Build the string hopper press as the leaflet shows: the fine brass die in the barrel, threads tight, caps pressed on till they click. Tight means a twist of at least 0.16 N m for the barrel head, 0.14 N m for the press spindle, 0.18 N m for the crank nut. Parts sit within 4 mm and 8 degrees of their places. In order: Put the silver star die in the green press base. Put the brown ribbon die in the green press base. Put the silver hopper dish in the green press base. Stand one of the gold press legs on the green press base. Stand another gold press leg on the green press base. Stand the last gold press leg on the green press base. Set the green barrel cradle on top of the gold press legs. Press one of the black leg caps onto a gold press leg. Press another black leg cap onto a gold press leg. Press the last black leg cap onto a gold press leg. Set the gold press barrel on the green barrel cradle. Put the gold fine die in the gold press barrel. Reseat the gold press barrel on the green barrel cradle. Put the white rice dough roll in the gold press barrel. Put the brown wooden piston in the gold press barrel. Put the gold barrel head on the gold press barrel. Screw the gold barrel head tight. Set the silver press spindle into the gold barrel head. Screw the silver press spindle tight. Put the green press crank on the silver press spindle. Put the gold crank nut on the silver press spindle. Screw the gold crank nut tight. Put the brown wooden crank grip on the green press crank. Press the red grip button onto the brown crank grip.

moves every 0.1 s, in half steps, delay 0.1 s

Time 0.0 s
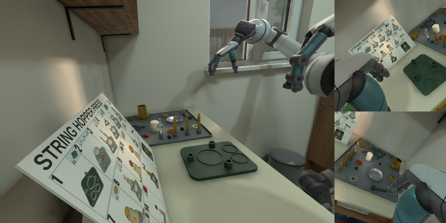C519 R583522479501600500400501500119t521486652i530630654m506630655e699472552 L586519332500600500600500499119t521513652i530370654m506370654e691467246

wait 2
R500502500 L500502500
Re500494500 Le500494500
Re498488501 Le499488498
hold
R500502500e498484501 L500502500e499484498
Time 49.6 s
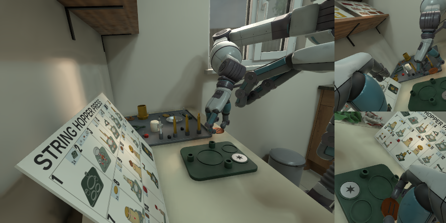C519 R549575382501600501420501441025t524527634i525588636m509556578e588479505 L549532311473590535554544428119t521514652i530370654m506370654e644442197

R538544464500508500500
R526542478500506500500
R514536488
R505522496
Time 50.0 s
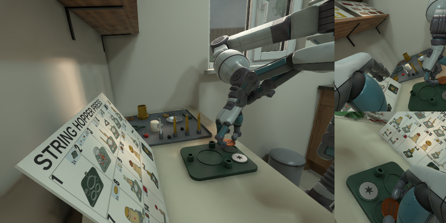C519 R554583376501600500417501445025t524527634i525588636m509556578e585489500 L549532310473590535554544428119t521514652i530370654m506370654e644442197

hold
hold
R501500502500502500500
hold
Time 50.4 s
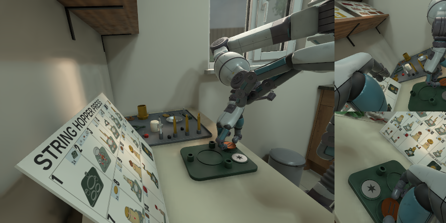C519 R554584376501600500417501445025t524527634i525588636m509556578e585490500 L549531311473590535554544428119t521514652i530370654m506370654e644442197

R500500500
hold
R500502500
R502506499497500500500
R502508499494500500500
R501508502494500500500
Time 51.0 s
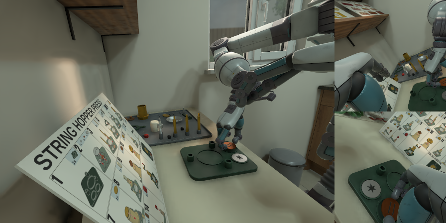C519 R555585376501600499416500445025t524527634i525588636m509556578e586491500 L549532311473590535554544429119t521514652i530370654m506370654e644442197

R501506502
R500504500497500500500
R499504498
R498506501
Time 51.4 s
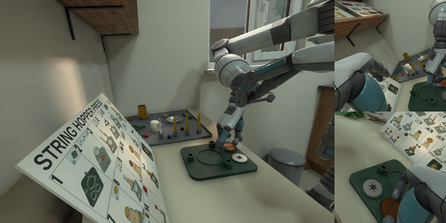C519 R555586376501600496416499445025t524527634i525588636m509556578e587492501 L549531311473590535554544428119t521514652i530370654m506370654e644442197

R500506500e496498495
R500504500
R500500500
hold
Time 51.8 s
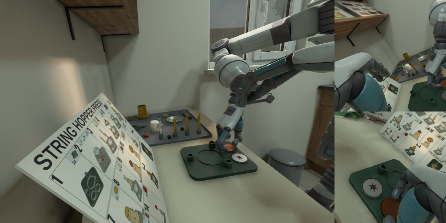C519 R555587376501600496416499445025t524527634i525588636m509556578e586491501 L549532311473590535554544428119t521514652i530370654m506370654e644442197

hold
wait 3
Rt501507498i501493498e504506502
Rt500501500i500499500
Rt500499500i500501500
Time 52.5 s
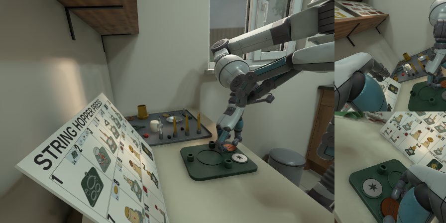C519 R555587376501600496416499445025t525527634i525588636m509556578e587492501 L549531311473590535554544428119t521514652i530370654m506370654e644442197

hold
Rt500498500i500502500
Rt500498500i500502500
Rt500497500i500504500
hold
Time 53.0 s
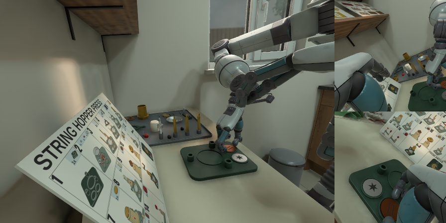C519 R555587376501600496416499445029t524524634i525591636m509556578e587492501 L549532311473590535554544428119t521514652i530370654m506370654e644442197

Rt500498500
hold
Ri500499500
Rt500499501
R500498500
R500492500
R500488500
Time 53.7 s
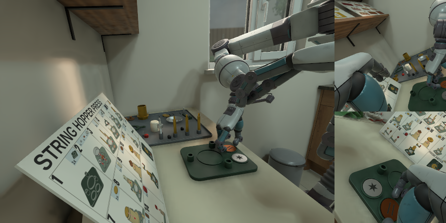C519 R555587376501600496416499445031t524522634i525592636m509556578e587492501 L549532311473590535554544428119t521514652i530370654m506370654e644442197

R500484500t500502499i499501500m500499506
R500484500i499500500m500499507
R500490500m500500507
Rm500500508
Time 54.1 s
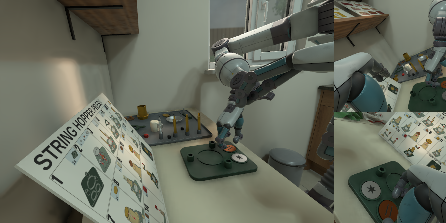C519 R555583376501600496416499445030t525523634i525592635m509555584e587490502 L549531311473590535554544429119t521514652i530370654m506370654e644442197

Rm500500507
Rm500499506
Ri500501501
Rt500496507i500507509m499500510
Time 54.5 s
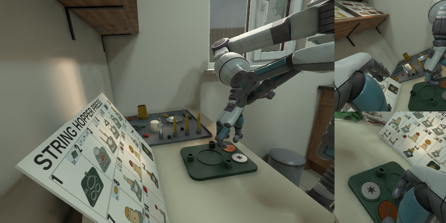C519 R555583376501600496416499445029t524524634i524592636m509554592e587490502 L549532311473590535554544428119t521514652i530370654m506370654e644442197

Rt501484517i502520518m498507533
Rt499472519i506531517m498539556
Rt498469511i506528508m500565550
Rt498478502i504522500m501561528
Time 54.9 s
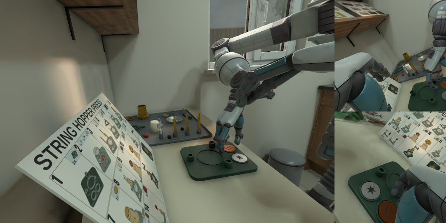C519 R555583376501600496416499445066t524503653i526606657m506573639e588490502 L549531311473590535554544428119t521514652i530370654m506370654e644442197

Rt498489498i504521496m503537506
Ri505525494m502518500
Ri506526493m502520499
R489502491t499506501i507525493m502516500
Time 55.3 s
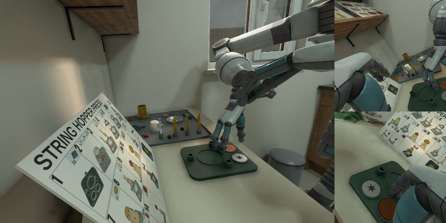C519 R556583377501600496416499446105t522487652i528611658m508614654e588490503 L550531311473590535554544428119t521514652i530370654m506370654e644442197

R488486492502500499500t500504501i508529491m502520499
R483466493500504500500i509528491m501520499
R477446504500508500500i507524492m501518499e501466507
R483436523502512499500i500498500m499497500e510456518
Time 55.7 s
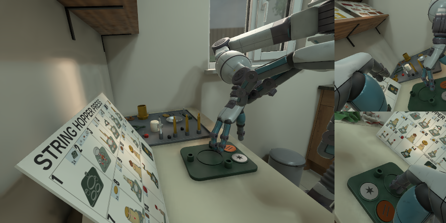C519 R554578376501600496414499448119t522491653i536634652m510634654e588487503 L549531310473590535554544429119t521514652i530370654m506370654e644442197

R479420543502516499500i497491503m499491501e524448530
R474418558502518499500i496489504e536448538
R464422569500518500500i498494502e548450543
R457430572503520500500m500498500e550456542
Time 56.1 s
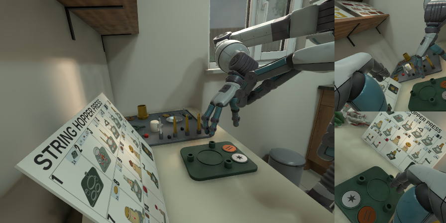C519 R549562386501600497409499459116t522491653i534627654m509627654e595477511 L549531311473590535554545428119t521514652i530370654m506370654e644442197

R451446580503520500500e554466540
R447462589502520499500e556476536
R446480596502520499500e554486535
R444490597503520500500e550492530
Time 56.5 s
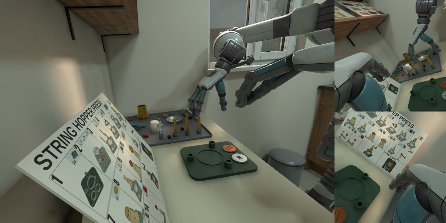C519 R539552403501600498404500472114t522491653i534625655m509625654e607471519 L549532310473590536554545429119t521514652i530370654m506370654e644442197

R444498597503520500500e545494527
R444498597501520502500e543498521
R444502597501520502500e537500518
R444500597501520502500e530496513
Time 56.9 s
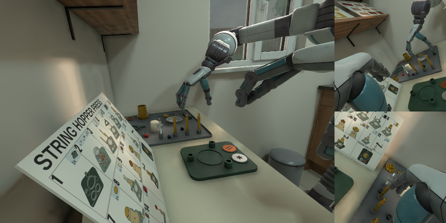C519 R527552424501600498401500486114t522491653i534625655m509625654e616471524 L549532311473590535554544429119t521514652i530370654m506370654e644442197

R444512597503522500500
R446524596503522500500
R450544586503520500500
R454558578501520502500
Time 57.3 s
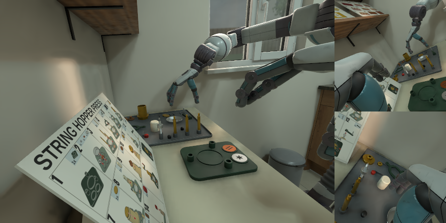C519 R515555444501600500400501501114t522491653i534625655m509625654e619472525 L549531311473590535554544429119t521514652i530370654m506370654e644442197

R460566567501518502500
R465566557501516502500e485512492
R473560545501514502500
R478554535501512502500
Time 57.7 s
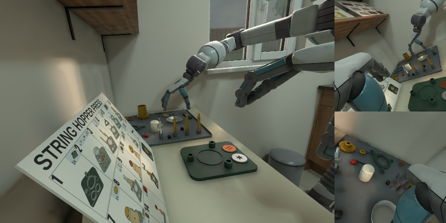C519 R507568457501600500401501514114t522491653i534625655m509625654e617475524 L549531311473590535554544428119t521514652i530370654m506370654e644442197

R489548523503510500500
R493538514
R497520503501502502500
hold
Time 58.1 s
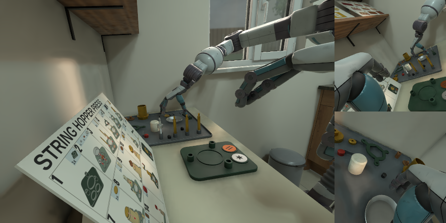C519 R505577462501600501402501520114t522491653i534625655m509625654e615478523 L549531311473590535554544428119t521514652i530370654m506370654e644442197

R500500500
hold
hold
hold
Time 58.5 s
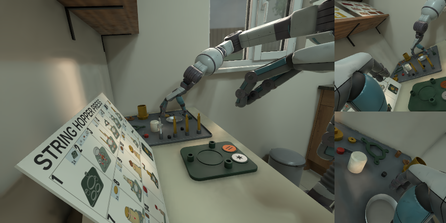C519 R505578462501600501402500520114t522491653i534625655m509625654e615478523 L549532311473590535554544428119t521514652i530370654m506370654e644442197

hold
R498504501500502500500
R497508503
R496510501
R497508500
R500510500
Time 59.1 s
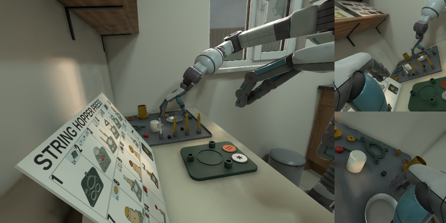C519 R504579462501600501402500521114t522491653i534625655m509625654e614478522 L549532311473590535554544428119t521514652i530370654m506370654e644442197

R501512502
R500512500
R500512500
R500512500
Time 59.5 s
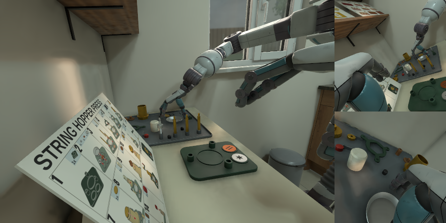C519 R504582462501600501402500521114t522491653i534625655m509625654e613479522 L549531311473590535554544428119t521514652i530370654m506370654e644442197

R500512500
R500510500
R500510500
R500512500
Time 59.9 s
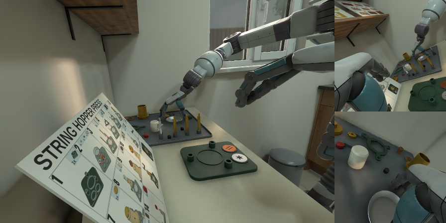C519 R504584462501600501402500521114t522491653i534625655m509625654e613480522 L549532311473590535554544428119t521514652i530370654m506370654e644442197

R500512500
R500512500e496500498
R500500500
hold
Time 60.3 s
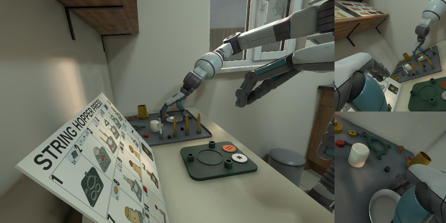C519 R504586462500600501402500521114t522491653i534625655m509625654e612480521 L549531310473590535554544428119t521514652i530370654m506370654e644442197

hold
hold
hold
hold
R500498500497500500500t500504501i500499500m500498500
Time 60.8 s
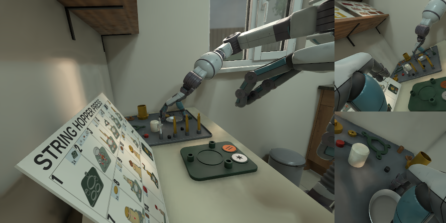C519 R504585462500600501402500521114t522491653i534625655m509625654e612480521 L549531311473590535554544428119t521514652i530370654m506370654e644442197

Rt500507501i500495500m500495500
Rm500495500
Rt499505500i500496500m500495500
R500498500t499503499i500496499m500495500
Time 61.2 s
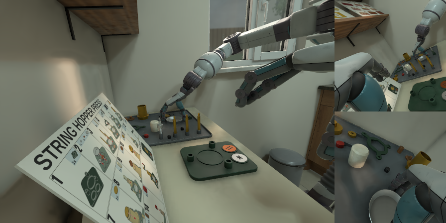C519 R504585462500600500402501521102t522498654i534620655m509620654e613480522 L549531311473590535554544428119t521514652i530370654m506370654e644442197

Rt499503500i500496500m500495500
Rt500504500i500496500m500495500
Rt500505500i500494500m500495500
Ri500495500m500495500
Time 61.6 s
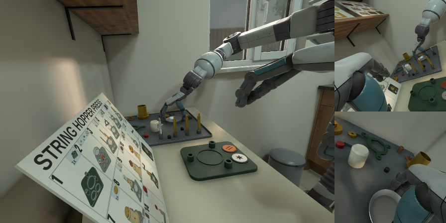C519 R504585462500600500402501521093t521501653i534615655m509614654e613480522 L549531311473590535554544428119t521514652i530370654m506370654e644442197

Rt500501500i499500500m500499500
Rt500506501i500500501m500498500
R500500500t500511501i500497501m500497500
Rt500513501i500494501m500495500
hold
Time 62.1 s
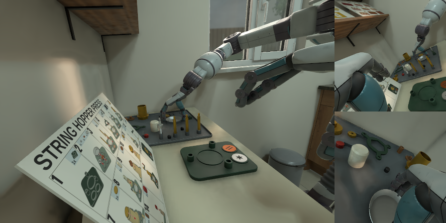C519 R504585462500600500402501521090t521503653i534614655m509614654e613480522 L549531311473590535554544428119t521514652i530370654m506370654e644442197

Ri499494500m500493500
hold
R500490500
R502476499500498500500
R504460489500494500500
R509448474500488500500
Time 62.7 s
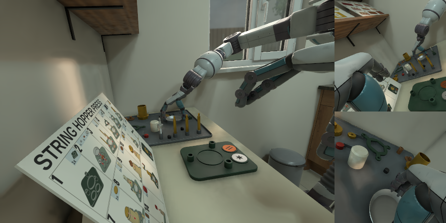C519 R505582462501600500402501520090t521503653i534614655m509613654e614479523 L549532311473590535554544428119t521514652i530370654m506370654e644442197

R513436454500482500500
R517428440499480498500
R519422430499476498500
R521418423500474500500
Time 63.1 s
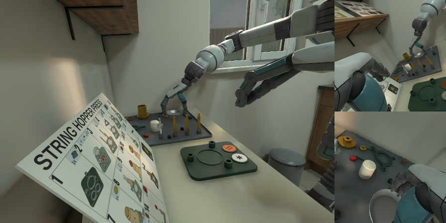C519 R507568452501600500400501507090t521503653i534614655m509613654e616475524 L549531311473590535554544429119t521514652i530370654m506370654e644442197

R523424416500474500500e486472493
R526436411500474497500
R528460401500474497500
R528484393499474498500
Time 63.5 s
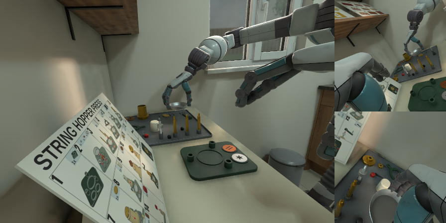C519 R512553435501600500401501488090t521503653i534614655m509613654e612471522 L549531311473590535554544428119t521514652i530370654m506370654e644442197

R530498389499474498500e450500470
R532498387500474500500e444494467
R532498387500474500500e443494465
R532504387499474498500e440502459
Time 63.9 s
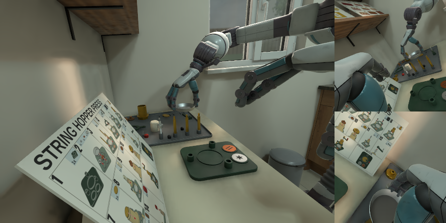C519 R519553411501600501405501470090t521503653i534614655m509613654e601471515 L549532311473590535554544428119t521514652i530370654m506370654e644442197

R529510390499474498500e439506455
R530528394500474500500e438514451
R529550403500474500500e440526446
R526558408497474500500e445530447
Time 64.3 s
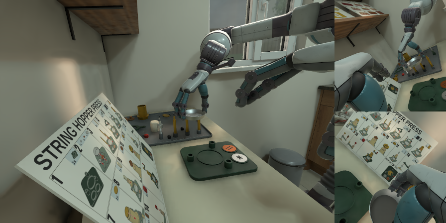C519 R525557389501600501412501452090t521503653i534614655m509613654e588473504 L549532311473590535554544428119t521514652i530370654m506370654e644442197

R524564415497476500500e450534448
R523564424499478498500
R520554435500482500500
R514548446498484501500
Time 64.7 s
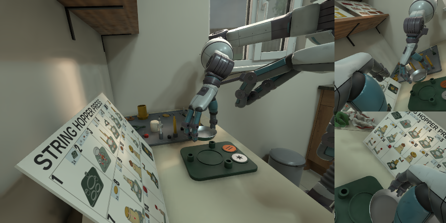C519 R530569372502600501421502438090t521503653i534614655m509613654e578480494 L549532311473590535554544428119t521514652i530370654m506370654e644442197

R512544463498488501500
R506538479498492501500e490518485
R503524492
R502510499500498500500
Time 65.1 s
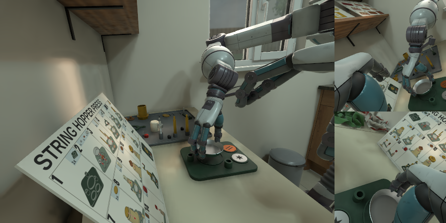C519 R532578365501600501427501432090t521503653i534614655m509613654e575485489 L549531311473590535554544428119t521514652i530370654m506370654e644442197

R500502500
hold
hold
hold
hold
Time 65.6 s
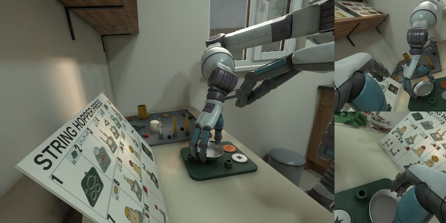C519 R532579364501600501427501432090t521503653i534614655m509613654e574485489 L549532311473590535554544429119t521514652i530370654m506370654e644442197

R501502502
R503506500
R503508500499500498500
R502506499
R502504499
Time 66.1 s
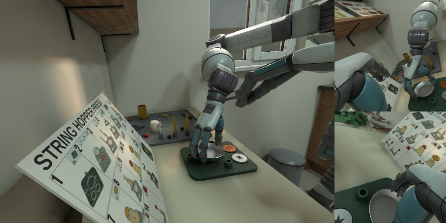C519 R533580364502600500427501432090t521503653i534614655m509613654e575486489 L549532311473590535554544429119t521514652i530370654m506370654e644442197

R502504499
R501506502
R500510500
R500510500
